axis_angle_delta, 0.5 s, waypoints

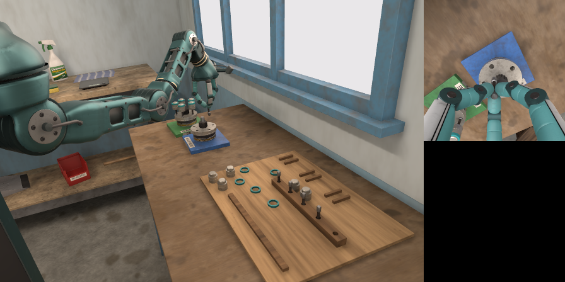R 523 443 153, 0 -1 -100, -85 -52 1, 4, tips 0 -10 152, 9 5 152, -9 5 152. Base. Camera 286 -580 498, 20 88 -43, 96 -27 -10

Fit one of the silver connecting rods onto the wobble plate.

position: -1.8 3.6 -3.0; rotation: 0.13 0.01 0.99 4.6; gripper: 0.0; thumb: 0.0 1.3 -0.6; index: -1.7 -1.0 -1.1; middle: 1.6 -0.9 -1.0
base: 0.0 0.0 0.0
